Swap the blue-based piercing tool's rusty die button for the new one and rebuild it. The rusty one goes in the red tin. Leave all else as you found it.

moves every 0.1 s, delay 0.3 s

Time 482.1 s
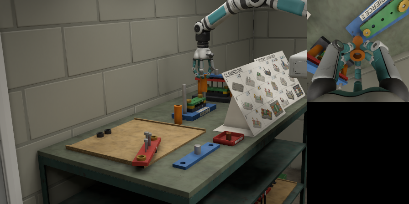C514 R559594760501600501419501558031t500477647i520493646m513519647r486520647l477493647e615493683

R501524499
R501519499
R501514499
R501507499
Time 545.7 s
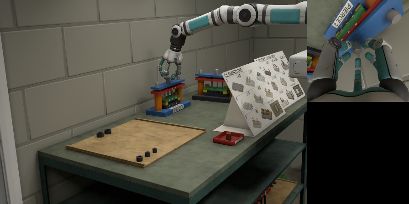C514 R512589761475594525432465564044t500470647i528491647m517524647r482524647l472491647e601513676

R524459483498499497500t500489500i511496500m507510500r493510500l489496500
R530462479498499497500t500489500i511496500m507510500r493510500l489496500
R536472474497499496500
R541483471496498496500
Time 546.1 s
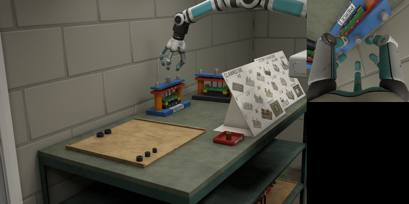C514 R518574757476594523430467564071t500456647i541487647m525535647r475535647l459487647e604494674

R543491470496498496500
R544494469497498496500
R544496468496498495500
R543496469496498495500
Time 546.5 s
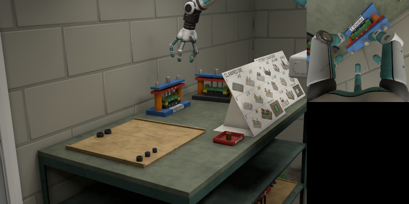C514 R534564745480596519427473563089t500447647i550484647m531543647r469543647l450484647e613471667

R543496469496498495500
R544496469496498495500
R544495469496498496500
R543495469496498496500
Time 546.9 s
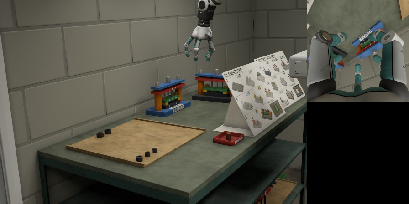C514 R553562732486598514424480562090t500447647i550484647m531543647r469543647l450484647e624455658

R543496469496498495500
R543496469496498495500
R543496469496498496500
R544495469497498497500
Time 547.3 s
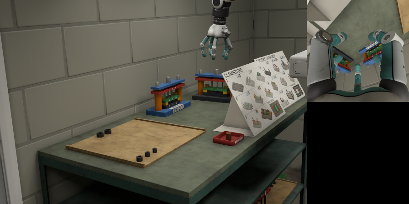C514 R572560718491599509421488560090t500447647i550484647m531543647r469543647l450484647e634445649

R544495469497499497500
R543497470497499496500
R541503471497499497500
R539509472498499498500
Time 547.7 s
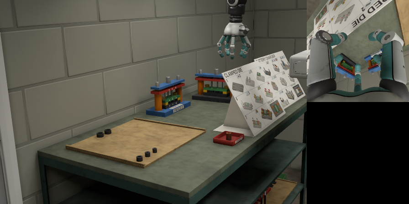C514 R591559704496600504419494558090t500447647i550484647m531543647r469543647l450484647e645438639

R534518476498499498500
R528526481
R522532486
R517534488
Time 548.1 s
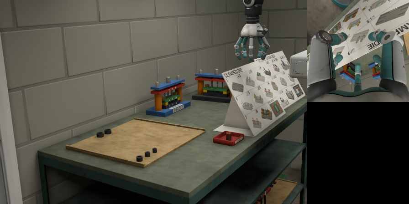C514 R608561691500600501418499557090t500447647i550484647m531543647r469543647l450484647e655434629

R515535490
R515535491
R515535490
R515534490
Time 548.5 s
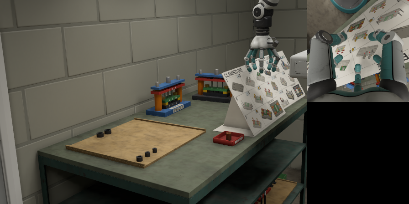C514 R617575685501600500418500557090t500447647i550484647m531543647r469543647l450484647e655434631

R514533491
R512530492
R509525494
R507521496
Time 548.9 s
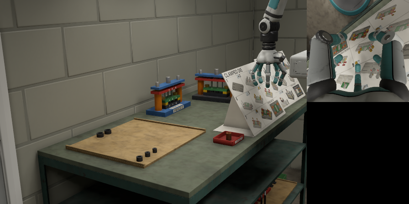C514 R623591681501600500418501557090t500447647i550484647m531543647r469543647l450484647e649437640

R505517497
R504513497
R503507498
hold
